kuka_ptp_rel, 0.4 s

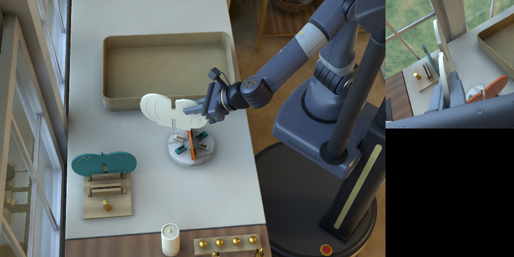R joints -77 16 96 -60 46 -92, 304 443 313, 72 35 -60, 43 -90 -1, 6. Torso joints 470. Base. Camera -282 1224 1673, 33 -45 -83, -79 -61 2

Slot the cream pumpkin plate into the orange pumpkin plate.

PTP_REL {A1 -2.14, A2 -4.51, A3 10.19, A4 -4.33, A5 5.70, A6 12.10}
GRIP(0.0)
